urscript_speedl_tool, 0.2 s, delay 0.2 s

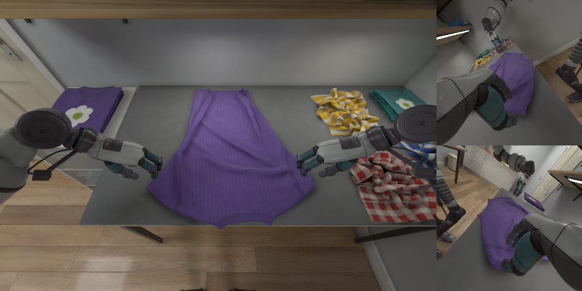R 304 492 251, -10 100 0, -99 -10 13, 40, tips 21 28 153, 30 88 155, 6 88 155. L -234 490 242, 10 99 0, -99 10 -12, 40, tips 21 -27 153, 30 -88 155, 6 -88 155. Base. Head 0 54. Camera 1365, 0 81 58, 100 0 0

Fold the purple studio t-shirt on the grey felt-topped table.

speedl(in_tool([0.001, -0.017, 0.021, -0.02, 0.01, -0.09]), a=5) # right
rq_move(169) # right
set_thumb([0.000, 0.000, 0.000]) # right
set_index([0.000, 0.000, 0.000]) # right
set_middle([0.000, 0.000, 0.000]) # right
speedl(in_tool([0.009, 0.011, 0.019, 0.00, 0.01, 0.09]), a=5) # left
rq_move(168) # left
set_thumb([0.000, 0.000, 0.000]) # left
set_index([0.000, 0.000, 0.000]) # left
set_middle([0.000, 0.000, 0.000]) # left
set_base([0.000, 0.000, 0.00])
set_head([0.00, 0.00])
